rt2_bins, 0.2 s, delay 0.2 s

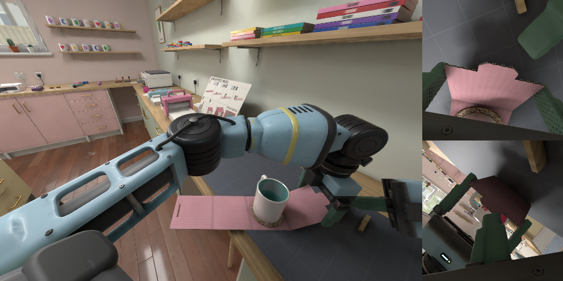R 580 -144 945, -10 93 -36, -50 -36 -79, 0. L 567 -78 916, 1 -1 -100, -87 -49 0, 104. Base. Camera 214 45 1263, 74 43 -52, 50 -87 0

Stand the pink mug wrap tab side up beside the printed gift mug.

0 128 128 128 128 128 128 255 123 136 135 110 118 129 20 128 128 128
